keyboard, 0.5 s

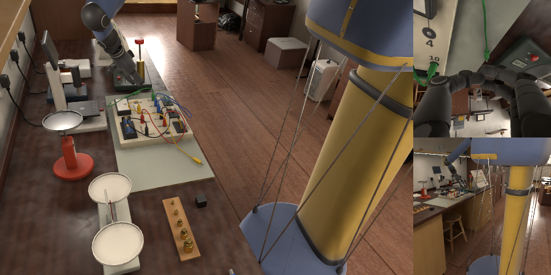R -252 586 1173, 26 85 46, -70 -16 69, 0, tips 0 -5 155, 15 6 160, -15 7 159. Base. Camera 1431, 5 59 81, 100 -9 0

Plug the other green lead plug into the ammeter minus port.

> a4 f25 w14 z11 thumb 0 -12 1 index 0 12 0 middle 0 10 0
